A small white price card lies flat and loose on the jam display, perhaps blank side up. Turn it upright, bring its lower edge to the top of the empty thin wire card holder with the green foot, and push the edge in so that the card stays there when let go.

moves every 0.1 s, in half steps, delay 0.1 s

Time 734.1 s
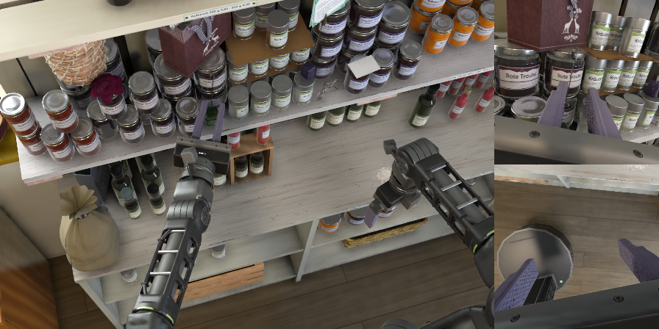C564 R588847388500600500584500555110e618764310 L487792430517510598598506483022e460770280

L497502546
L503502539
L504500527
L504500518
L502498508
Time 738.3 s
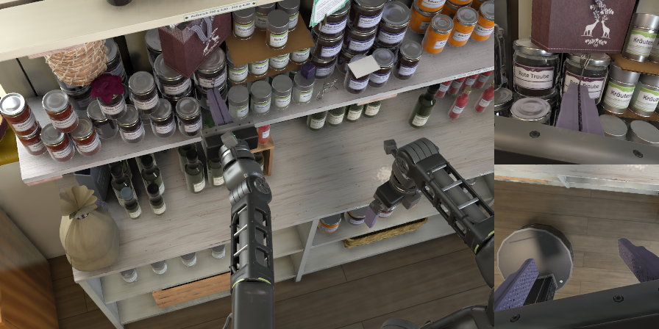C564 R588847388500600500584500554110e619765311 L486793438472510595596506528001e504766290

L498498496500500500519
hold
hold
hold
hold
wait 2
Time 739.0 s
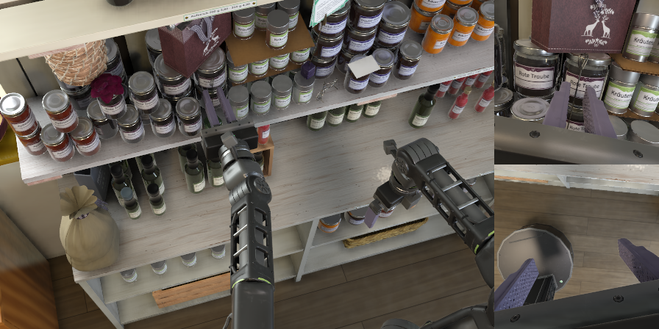C564 R588847388500600500584500555110e619765311 L486793438472510595596507528020e504766290

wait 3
L500498496
L499498494
L503496488
L507496477
L513494467501502502500
L524494456502504508500
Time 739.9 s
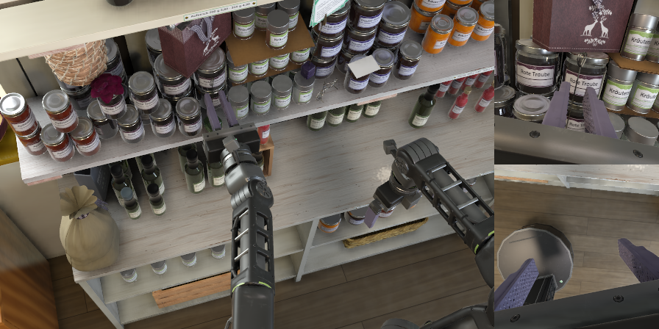C564 R588847388500600500584500555110e619765311 L487793434472510596596507527020e503765288

L532492454505508515500
L537492461507514523500
L540492468507518530500
L546494472510520531500
L551494476509520529500
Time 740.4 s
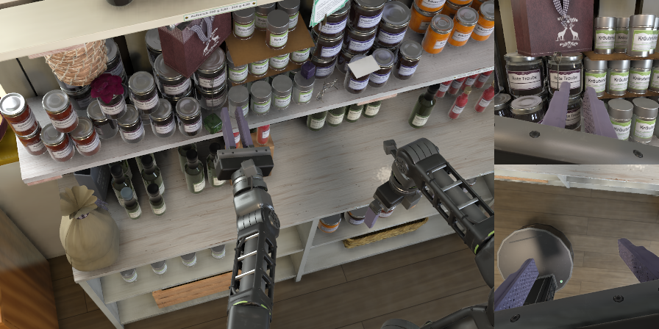C564 R588847388500600500584500555110e619765311 L498791424483500599595525517020e500760279

L553496482507520530500
L554496488508520532500
L554496492510518531500
L555498494509518529500
L555496494509520529500
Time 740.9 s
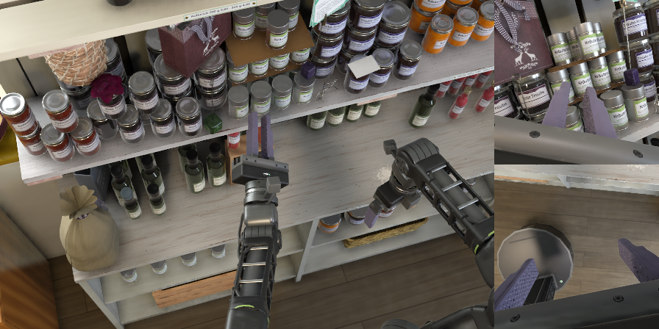C564 R588847388500600500584500555110e619765311 L513791421503490599586551503020e498760278

L554498497508520532500
L555498499508520532500
L556498502510520531500
L554500503509520529500
L554500506507520530500
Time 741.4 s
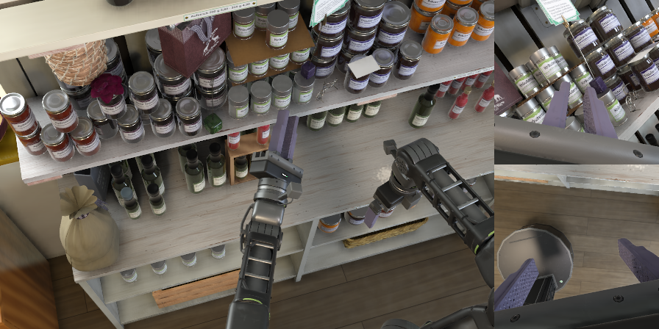C564 R588847388500600500584500555110e619765311 L529791422525486596566575494020e499761282

L554500506508518532500
L553500509510518531500
L552500511509520529500
L550500512507520530500
L550502512508520532500
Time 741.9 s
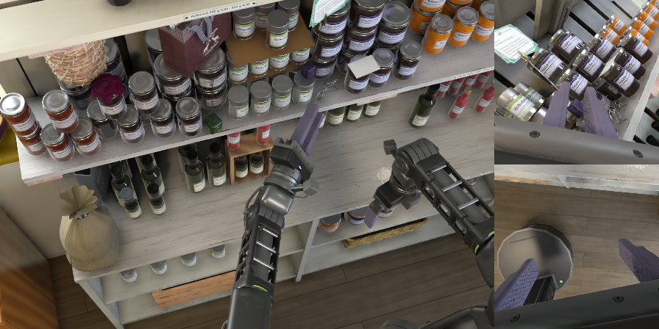C564 R588847388500600500584500555110e619765311 L544791425546489588540591490020e500764288

L550502517510520531500
L545502521509520529500
L542502524507518530500
L535500528507518530500
L527500525507516525500
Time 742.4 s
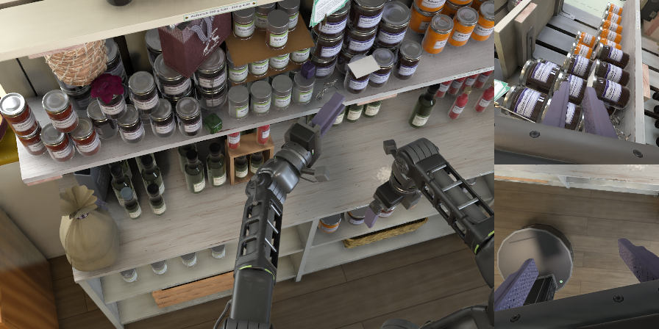C564 R588847388500600500584500555110e619765311 L557792432563499578510599493020e502770297

L518502520507512519500
L510500511503508512500
L503498501
L498498496501500502500
hold
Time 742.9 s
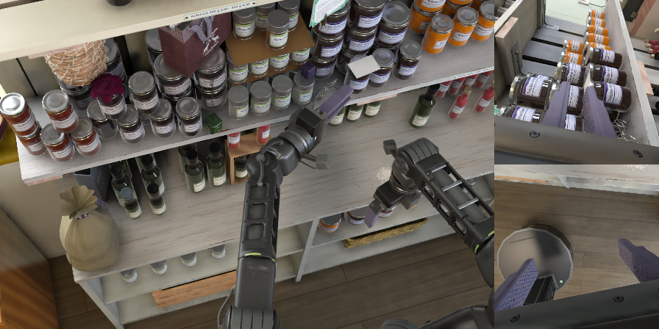C564 R588847388500600500584500555110e619765311 L560793437569505572497600496020e504777304

hold
L501504506
L504512518
L508520532
L511524541
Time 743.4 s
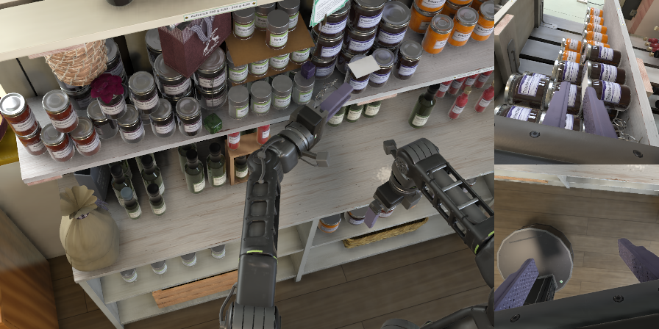C564 R588847388500600500584500555110e619765311 L561795440569505572496600496020e504779306

L514524544
L519518542
L522508532
L518502520
L513498514
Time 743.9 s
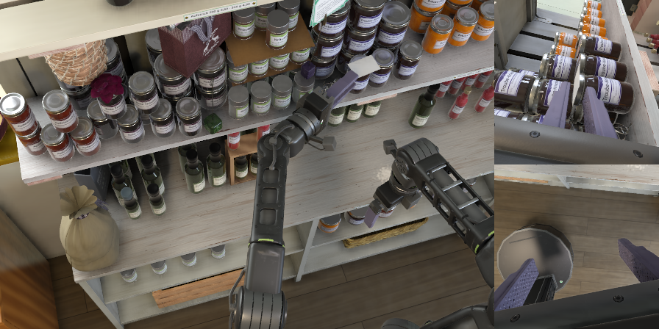C564 R588847388500600500584500555110e619765310 L566801451569505572496600496020e508796317

L511498508
L506498504
hold
hold
hold
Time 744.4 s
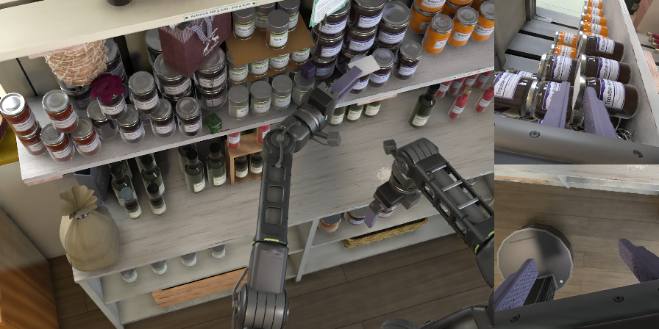C564 R588847388500600500584500555110e619765310 L568801454569505572497600496020e510803321

L500498496502500499480
hold
L499498494500500500500
hold
hold
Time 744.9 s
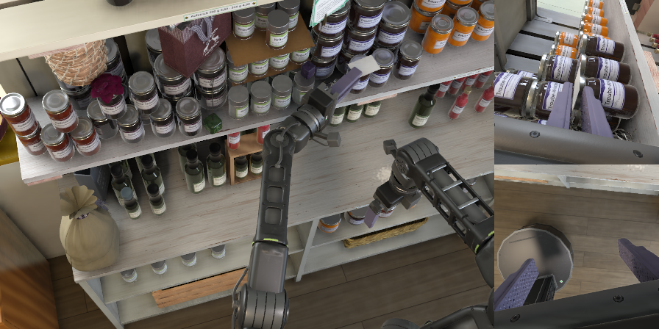C564 R588847388500600500584500555110e619765311 L568801454569504572497600497010e510803320

hold
hold
L498498496
L497494493
L495486485
L490474474496498497500
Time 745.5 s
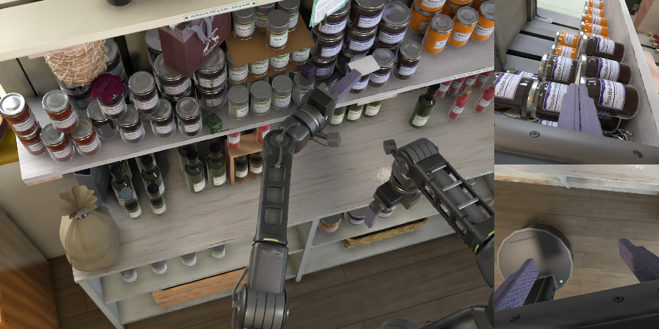C564 R588847388500600500584500555110e619765311 L568800453569504572497600497000e510802320

L481468465491494491500
L472464460484490485500
L463464460480488481500
L459464460476486478500
L455466461476484478500
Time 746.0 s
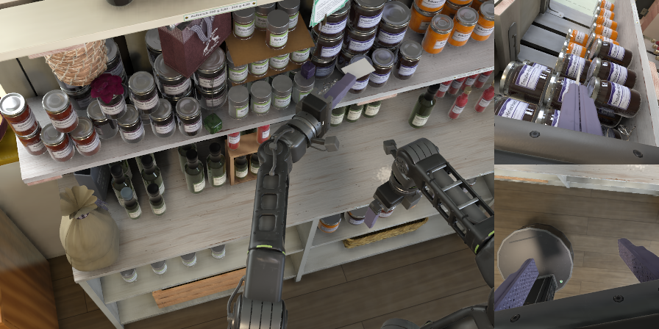C564 R588847388500600500584500555110e619765311 L562792445564505576508599487000e507783309

L453468465476484478500
L449470466476486478500
L448470469476486478500e490464456
L445470473476484478500
L445470473476484478500
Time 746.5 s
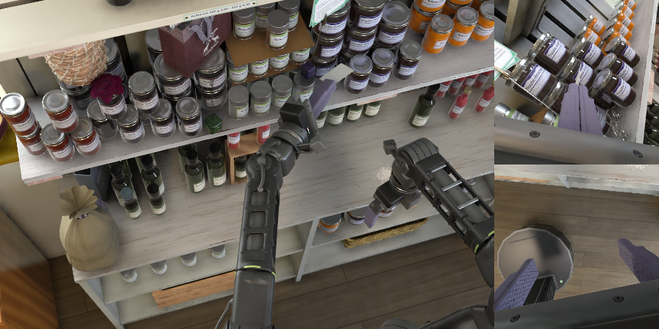C564 R588847388500600500584500555110e619764311 L548784436554510584533589468000e503769295

L442474474476484478500
L442474476476484476500
L442474479476486476500
L441476481476486478500
L440476484476484478500
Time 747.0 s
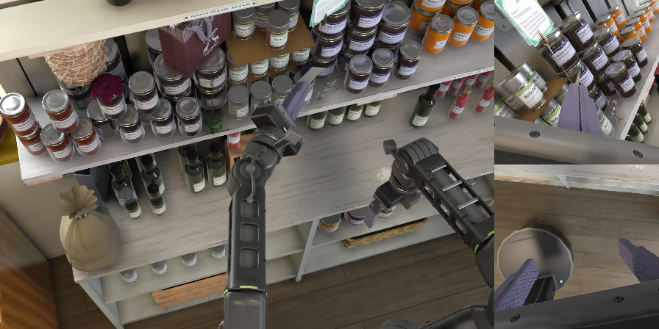C564 R588847388500600500584500555110e619764311 L533777430544519588556570456000e500763286

L440476486476484476500
L439478487476484476500
L436480490477484475500
L438482494477484475500
L435484497476484478500
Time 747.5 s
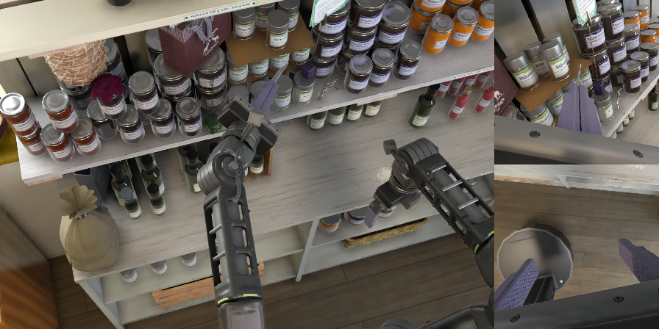C564 R588847388500600500584500555110e619764311 L515771427536530588576545453000e502762284

L436486499476484478500
L436488501477484475500
L435492504477484475500
L436496505478486477500
L442500509479486479500
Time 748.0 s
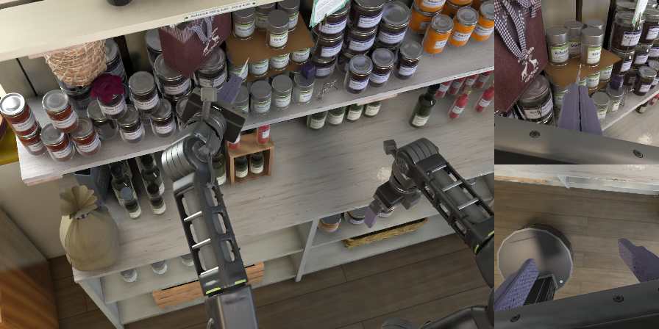C564 R588847388500600500584500555110e619764311 L497768428531542585590516459000e498768294

L451504509486490484500
L463508506494496492500
L477504502498498496500
hold
hold
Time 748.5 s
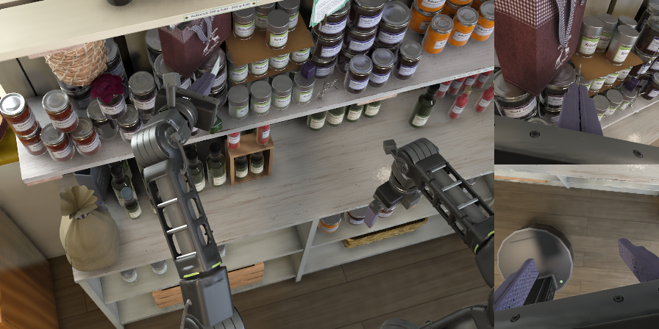C564 R588847388500600500584500555110e619764311 L485770431530549582594500466000e488778305

hold
hold
L496498497500498500500
L496498495500494500500
L496498495502492499500
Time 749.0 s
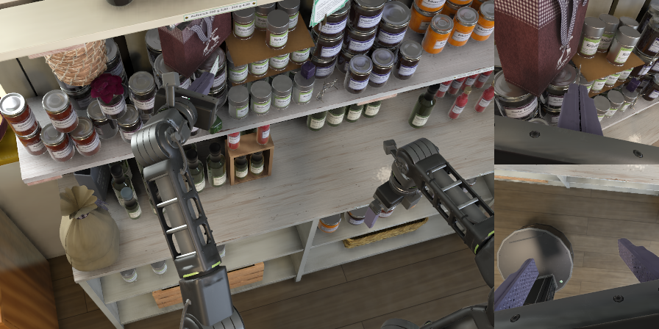C564 R588847388500600500584500555110e619764311 L485770431529549582594500467000e488778305

L497496495502494499500
L497500495500496500500
L496500497
hold
hold
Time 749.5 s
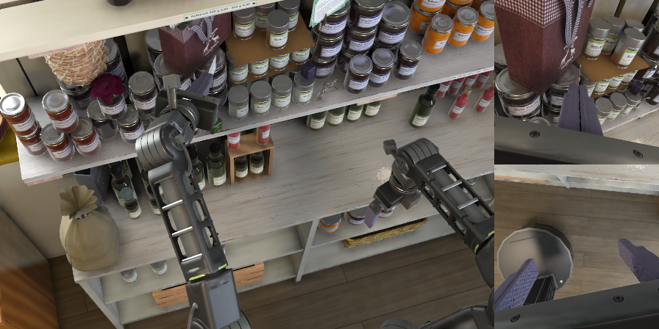C564 R588847388500600500584500555110e619764311 L484770431526548584596500471000e491775302

hold
hold
hold
L500498496
hold
L500496496
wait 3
L500498496500498500500
hold
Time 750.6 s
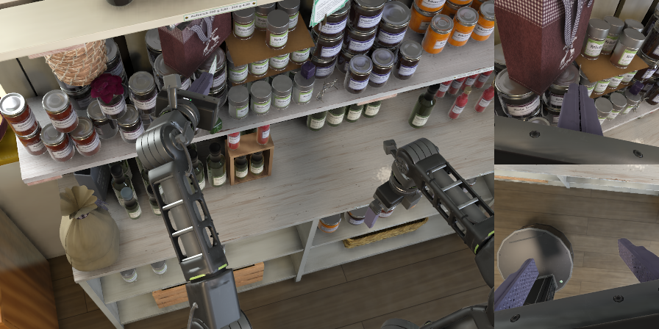C564 R588847388500600500584500555110e619764311 L485770431525548584596500471000e491775302

L499500494
hold
L498500496
L499504498
L500508496
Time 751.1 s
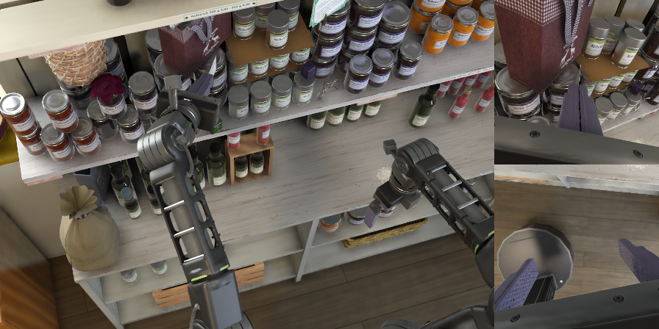C564 R588847388500600500584500555110e619764311 L485770431525548584596500472000e492774301

L500508496
L500508496
L500508496
L498506496
L498504496
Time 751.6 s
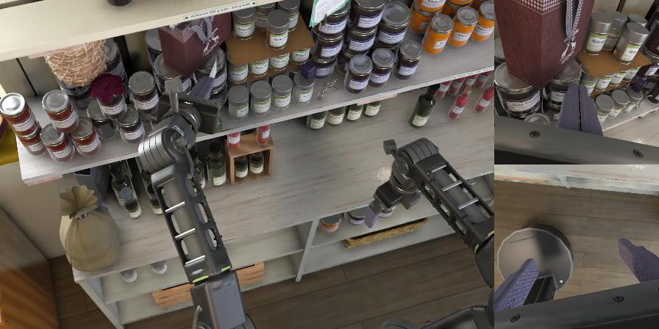C564 R588847388500600500584500555110e619764311 L485773431525548584596500472000e494773300

L498504496
L500502496
hold
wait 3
L498500496500500500522
hold
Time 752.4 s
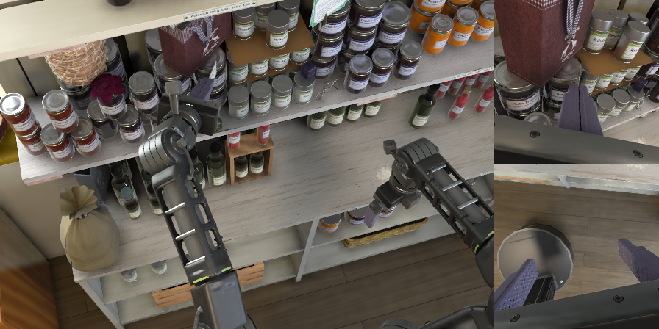C564 R588847388500600500584500555110e619764311 L485774431525548584596500472000e494772299

hold
hold
hold
hold
L499496494
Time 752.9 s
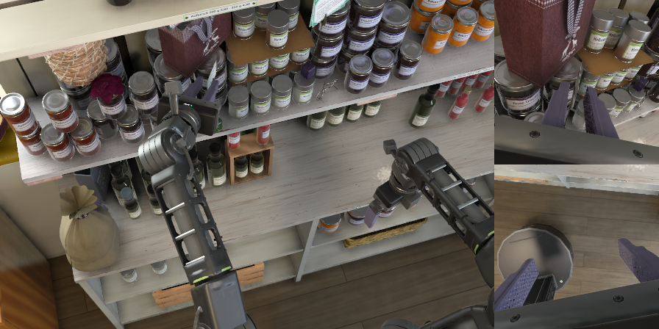C564 R588847388500600500584500555110e619764311 L485774431525548584596500472022e494772299

L498492486
L495488476
L495482465
L495480456
L499484441
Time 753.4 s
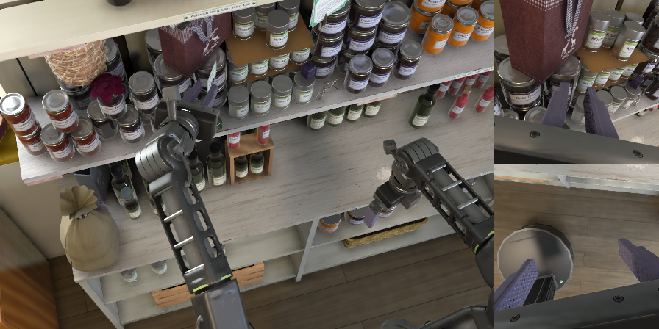C564 R588847388500600500584500555110e619764311 L484771425525548584596500472022e495769295

L505490429
L510498427
L510504431
L508506446
L506504462
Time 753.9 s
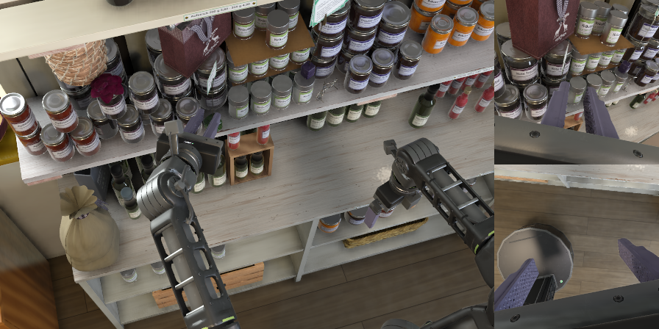C564 R588847388500600500584500555110e619764311 L486771408525548584596500472022e498758275

L503502479
hold
hold
hold
hold
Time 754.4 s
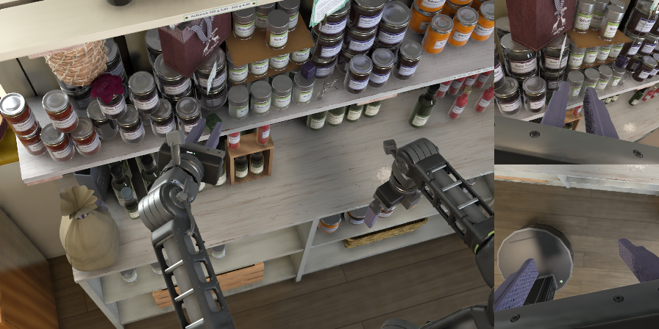C564 R588847388500600500584500555110e619764311 L487771404525548584596500472022e498757269

hold
hold
hold
hold
hold
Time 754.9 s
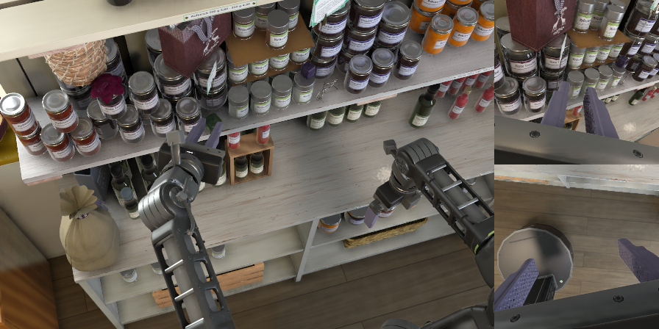C564 R588847388500600500584500555110e619764311 L487771404525548584596500472022e498757269

hold
hold
hold
hold
hold
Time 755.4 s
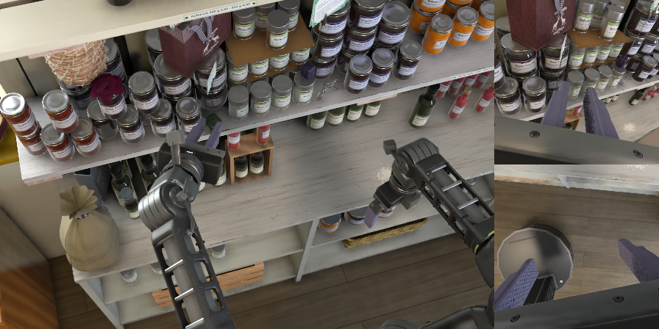C564 R588847388500600500584500555110e619764311 L487771404525548584596500472022e498757269

done
